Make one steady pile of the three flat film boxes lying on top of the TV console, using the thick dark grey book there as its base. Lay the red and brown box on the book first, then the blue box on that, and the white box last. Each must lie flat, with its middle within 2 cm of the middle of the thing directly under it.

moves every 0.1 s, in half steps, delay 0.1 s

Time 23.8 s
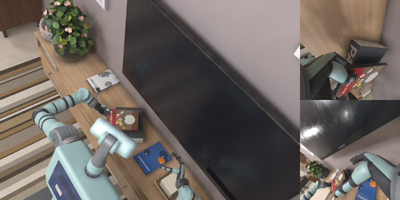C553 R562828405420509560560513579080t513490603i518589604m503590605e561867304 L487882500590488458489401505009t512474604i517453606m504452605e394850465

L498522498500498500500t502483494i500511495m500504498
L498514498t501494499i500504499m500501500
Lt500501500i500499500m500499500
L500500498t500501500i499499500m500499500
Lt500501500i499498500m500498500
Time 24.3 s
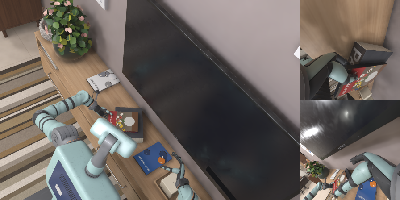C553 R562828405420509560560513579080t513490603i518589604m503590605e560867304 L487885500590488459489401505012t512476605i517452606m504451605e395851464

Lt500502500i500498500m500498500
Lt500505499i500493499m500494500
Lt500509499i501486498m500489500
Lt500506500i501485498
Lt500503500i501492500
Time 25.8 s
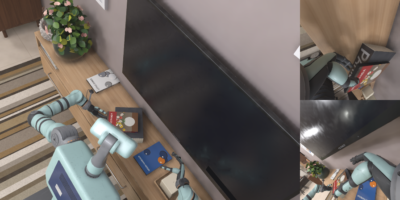C553 R562828405420509560560513579080t513490603i518589604m503590605e560867304 L476885499590489459489401504033t512484604i517438605m504439605e390849461

L478492481508502519500
L497488473513502528500
L505486470515504530500
L510486469514504532500e490442521
L509486471514504532500e497440526
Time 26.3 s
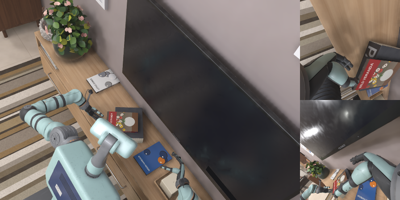C553 R562828405420509560560513579080t513490603i518589604m503590605e560867304 L473883493589513457512401493033t512484604i517438605m504439605e383837461

L509486471514504532500
L510486469514504532500
L510488469514504532500
L513490473516502532500
L519492478517502530500
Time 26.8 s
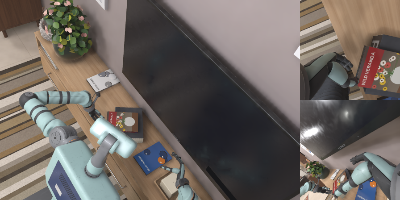C553 R562828405420509560560513579080t513490603i518589604m503590605e560866304 L475880485579546459541411478033t512484604i517438605m504439605e384819469

L530494483513502528500
L539498492511500525500
L540500499508498517500e603402550
L540498503505496509500e629370533
L544500503e637380516
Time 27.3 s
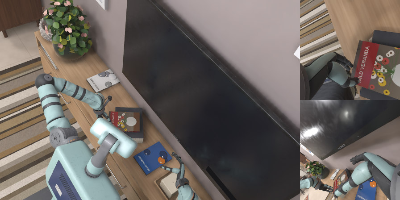C553 R562828405420509560560513579080t513490603i518589604m503590605e560866304 L485880484566567466559425470033t512484604i517438605m504439605e411789484

L542500501500498500500
L528500501
hold
hold
hold
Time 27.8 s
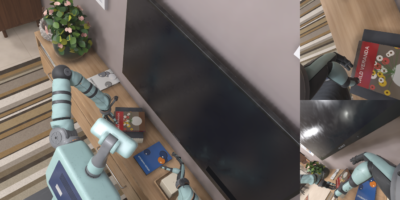C553 R562828405420509560560513579080t513490603i518589604m503590605e560867304 L491880484566567466560426470033t512484604i517438605m504439605e426780485

L493494495
L489486491
L487482490
L485480490
L487482488e430564498
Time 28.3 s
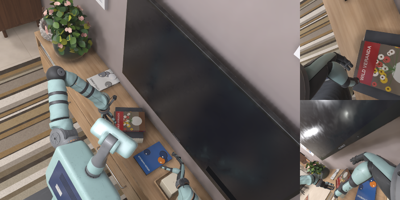C553 R562828405420509560560513579080t513490603i518589604m503590605e560867304 L489876482567567466560425470033t512484604i517438605m504439605e415785484

L489484487e444556494
L487476488e465518488
L485466488e476494483
L487460488e480478482
L491462491e486474484
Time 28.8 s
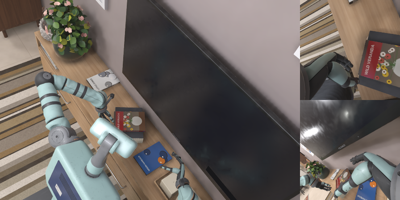C553 R562828405420509560560513579080t513490603i518589604m503590605e560866304 L485868480566567467560426470033t512484604i517438605m504439605e403791481

L495468493e491480489
L496480496
hold
hold
hold
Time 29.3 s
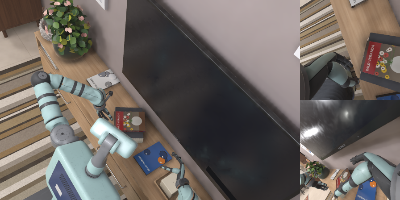C553 R562828405420509560560513579080t513490603i518589604m503590605e560867304 L484863479566567466560425470033t512484604i517438605m504439605e401788479

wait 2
L500500498502502500500
L500500498502506498500
L498500500504512496500
L498500502507518495500
L498498502507526495500
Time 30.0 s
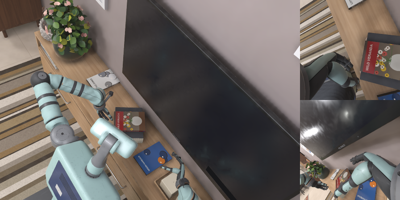C553 R562828405420509560560513579080t513490603i518589604m503590605e560867304 L484862479565566464556425464033t512484604i517438605m504439605e401788479

L496498502507532493500e490516499
L496500502509538491500
L496502500511546489500e486516496
L496504498513550489500e488526499
L500504496516556488500e484530498
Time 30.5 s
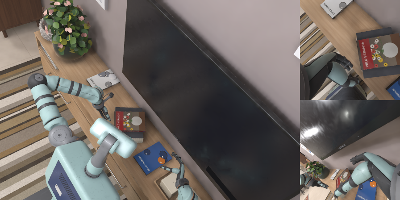C553 R562828405420509560560513579080t513490603i518589604m503590605e560867304 L483862479552566445529426439033t512484604i517438605m504439605e396794478

L501506492516562484500e492532501
L503510490516568482500e494542503
L508510487518574480500e499542506
L512516481523580478500e503548508
L519518478525586475500e509552511
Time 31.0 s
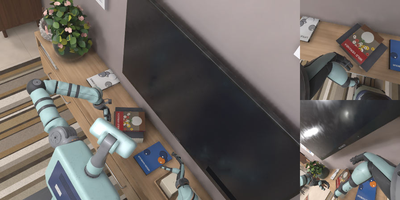C553 R562828405420509560560513579080t513490603i518589604m503590605e560866304 L483865476525569432476436427033t512484604i517438605m504439605e394802478

Re507502505 L525520475525590473500e519556514
L533520472528594469500e528560517
L542518467532598465500e542552523
L549518461537602462500e551550526
L557520460539608460500e563550529
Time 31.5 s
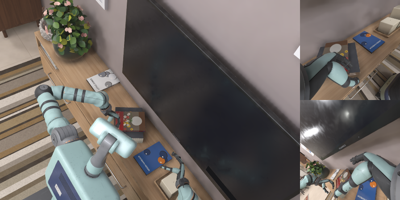C553 R562828405420509560560513579080t513490603i518589604m503590605e560866304 L491870469489585448410470469033t512484604i517438605m504439605e400818482

L565512457541610456500e573542529
L570506454543612455500e581534529
L572502450548612451500e591522529
L575498446550612449500e596510527
L575492446550612451500e600496524
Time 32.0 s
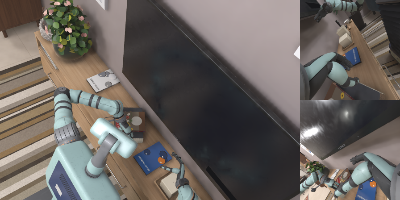C553 R562828405420509560560513579080t513490603i518589604m503590605e560867304 L511873458501600499424502565033t512484604i517438605m504439605e420829489

L573486446552614452500e602484520
L567482445552612452500e601472516
L561480445550608453500e597462511
L554480448549606455500e592454505
L548480451549602459500e585446498
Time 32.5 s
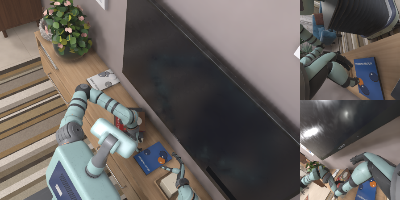C553 R562828405420509560560513579080t513490603i518589604m503590605e560867304 L532868443556582514516473595033t512484604i517438605m504439605e448825494

L539480456548596465500e579440493
L530482463548590469500e570436490
L524484468543584473500e560436489
L519484476541578477500e550436486
L514488483538570482500e542440483
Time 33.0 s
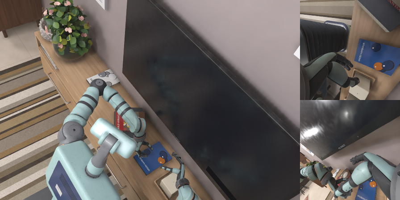C553 R562828405420509560560513579080t513490603i518589604m503590605e560866304 L542862432578560482562429534033t512484604i517438605m504439605e468809492

L510490487534562486500e534442482
L505492491529554489500e528450483
L503492494527544491500e522458484
L502494498523536495500e518464486
L502496500517528496500e511472489
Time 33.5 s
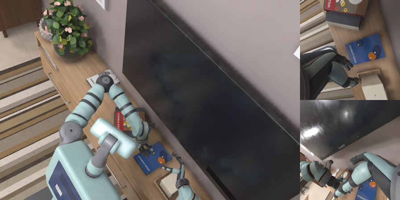C553 R563828405420509560560513579080t513490603i518589604m503590605e560866304 L544859428568560459555420475033t512484604i517438605m504439605e478792486

L500498500510518497500
L498498500506508499500
hold
hold
L504514502
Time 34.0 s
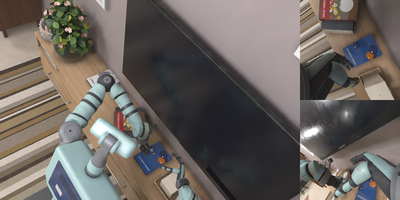C553 R562828405420509560560513579080t513490603i518589604m503590605e560866304 L544859429566562457551421466033t512484604i517438605m504439605e478791485

L507530507e508514499
L511550509e512526499
L515566514e514540500
L516572516e514548500
L516572516e512548499
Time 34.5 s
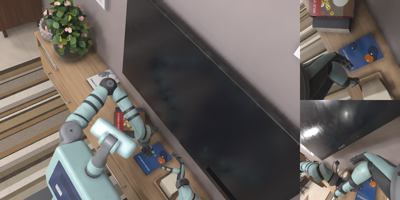C553 R563828405420509560560513579080t513490603i518589604m503590605e560866304 L548873432565562456552421466033t512484604i517438605m504439605e482800485

L517570514500500498500e512546497
L515566512
L509556509
L504546504
L498536500500500500500
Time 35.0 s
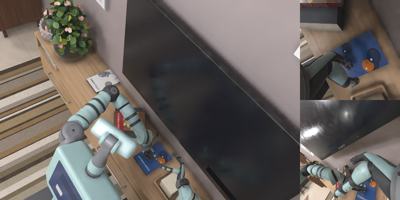C553 R563828405420509560560513579080t513490603i518589604m503590605e560867304 L552890435566561456551421466033t512484604i517438605m504439605e485812484

L494526497
L485514490
L472510479m499494502
L459508469m499492502
L450506462m499489503
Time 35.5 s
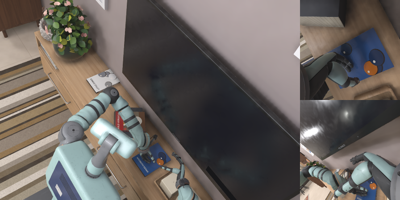C553 R562828405420509560560513579080t513490603i518589604m503590605e560867304 L548892432566562456551421466028t512484604i517440605m504446603e484814484

L446506460m499487503
L446506460m498486503
L446506460i501498500m498485503
L448508462m498484503
L455508469m498483503
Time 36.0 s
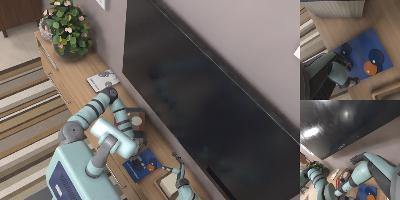C553 R562828405420509560560513579080t513490603i518589604m503590605e560867304 L534892422566562456551421466029t512483604i518439605m504445604e483815485

L465504476i500498500m498482503
L480488486m498481502
L488472497496500498500i499500500m498481502
L484474512493500489500i500501500
L475484525488500481500i500501500m501503500
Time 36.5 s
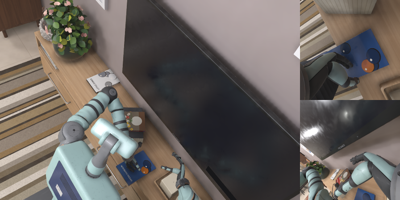C553 R563828405420509560560513579080t513490603i518589604m503590605e560867304 L528888418567560455550420467039t512483604i518438605m502427607e482815485

L466498536483500476500m502511499
L461506544481500472500m502512499
L461508546481500470500
L459508542481500470500
L452510533481500472500
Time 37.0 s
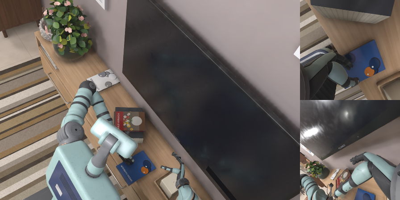C553 R562828405420509560560513579080t513490603i518589604m503590605e560867304 L518887430579531447526405483033t512484604i518438605m504438606e447818495

L445512522483502474500
L440514511486500478500
L435516503488500481500
L440522497490500483500
L448530494491500487500
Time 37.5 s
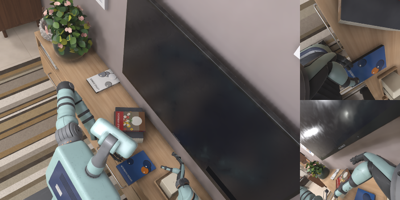C553 R562828405420509560560513579080t513490603i518589604m503590605e560867304 L504889433583509444507400495033t512484604i518438605m504438606e425820492

L465542490493500491500
L479550490495500493500
L489544491
L495530491498500498500
L498516496500500498500
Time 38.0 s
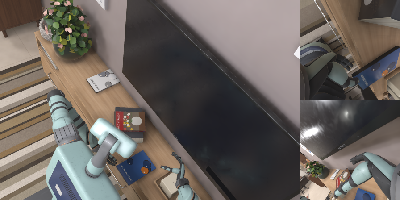C553 R562828405420509560560513579080t513490603i518589604m503590605e560867304 L497900431583500444500400501033t512484604i518438605m504438606e412833485

hold
L498502498
L498502498
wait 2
L505502494500496500500
L511502491500494500500
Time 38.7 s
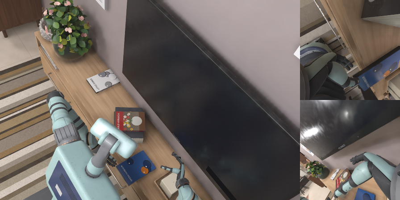C553 R562828405420509560560513579080t513490603i518589604m503590605e560867304 L497901431583500444500400500033t512484604i518438605m504438606e412833485

L518500484500490500500
L527500479500486500500
L531502475500484500500
L531502473500484500500t500499500i500502500m500504499
L529502477500490500500t500496500i500504500m500506499
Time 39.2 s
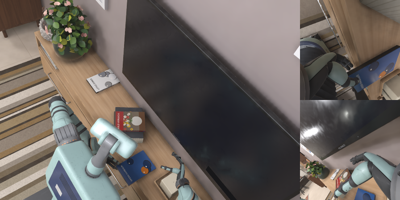C553 R562828405420509560560513579080t513490603i518589604m503590605e560867304 L504901426589500454500400500033t512484604i518438605m504438606e413841482

L526502485i500504500
L515502492t500496500i500504500m500504500
Lt500496500i500504500m500504500
L500500500i500504500m500504500
Lt500496500i500504500m500504500
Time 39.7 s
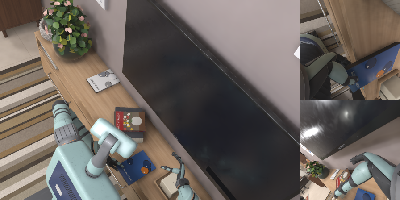C553 R562828405420509560560513579080t513490603i518589604m503590605e560867304 L509901423590500457500400501020t512478604i518445605m504446605e418847481

L498502500t500496500i500505500m500504500
Lt500496500i500505500m500504500
Lt500496500i500505500m500504500
Lt500496500i500505500m500499500
Lt500497499i500502499m500501499
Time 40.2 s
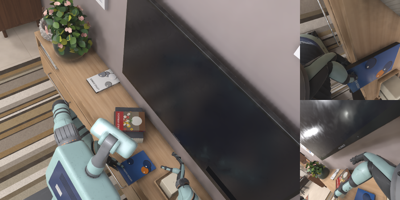C553 R562828405420509560560513579080t513490603i518589604m503590605e560867304 L509901423590500457500400501012t513474605i518450606m504450605e418847481

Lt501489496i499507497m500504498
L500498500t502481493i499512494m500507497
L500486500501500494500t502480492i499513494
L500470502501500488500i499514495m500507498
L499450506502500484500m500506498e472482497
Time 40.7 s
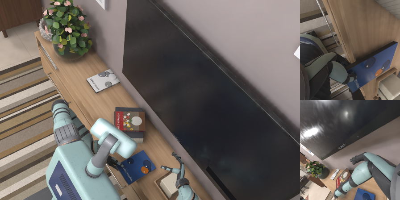C553 R562828405420509560560513579080t513490603i518589604m503590605e560867304 L509897424590496457496400500009t513472604i517451605m503451604e416846481

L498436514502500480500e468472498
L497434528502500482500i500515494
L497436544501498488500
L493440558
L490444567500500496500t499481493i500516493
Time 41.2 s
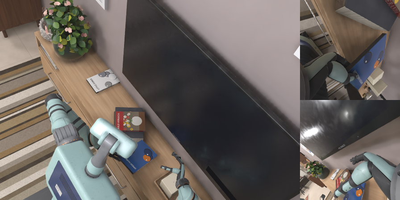C553 R562828405420509560560513579080t513490603i518589604m503590605e560866304 L508880432589487457485401499009t515472604i517450606m503452605e409836483

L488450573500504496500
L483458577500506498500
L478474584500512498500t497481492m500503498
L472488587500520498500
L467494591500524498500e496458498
